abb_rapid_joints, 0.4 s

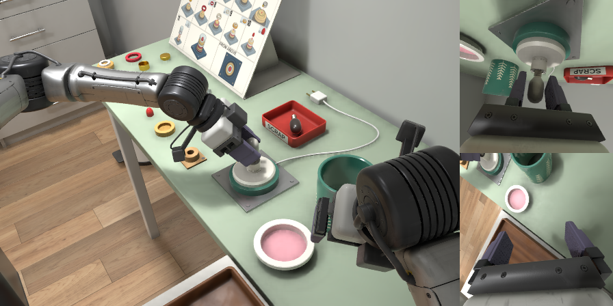R joints 58 30 -41 121 -107 101 30, 470 -93 205, 23 42 -88, 70 -70 -16, 94. L joints 61 61 -70 117 62 -54 22, 533 240 84, 50 -37 -78, 58 81 -1, 36. Torso joints 334. Base. Camera 184 -305 635, 37 66 -65, 83 -55 -9
T_ROB_R: MoveAbsJ [58.1,30.4,-41.2,121.4,-107.3,101.0,29.7], vmax, fine, tool0;
T_ROB_R: g_MoveTo 94.0;
T_ROB_L: MoveAbsJ [60.8,60.8,-69.7,116.6,62.5,-54.2,21.9], vmax, fine, tool0;
T_ROB_L: g_MoveTo 35.7;
Set_torso [333.6];
Set_base [0.0,0.0,0.0];

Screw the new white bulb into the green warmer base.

T_ROB_L: MoveAbsJ [64.9,50.7,-69.0,114.5,56.8,-85.1,59.6], vmax, fine, tool0;
Set_base [-0.1,0.0,0.0];
